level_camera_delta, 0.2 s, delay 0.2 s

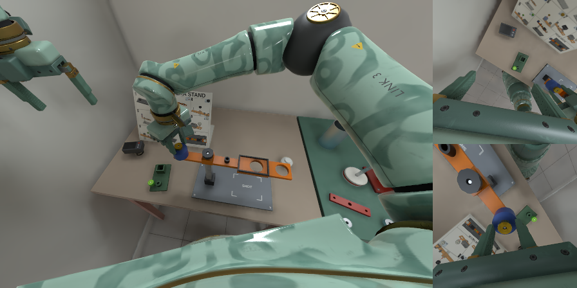R -124 372 282, 0 100 0, -55 0 -83, 41. L -375 220 302, 0 100 1, 98 0 19, 110. Base. Camera 623, 0 79 61, 100 0 0

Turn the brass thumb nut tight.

R501500500500500500460 L500500500 B500500500
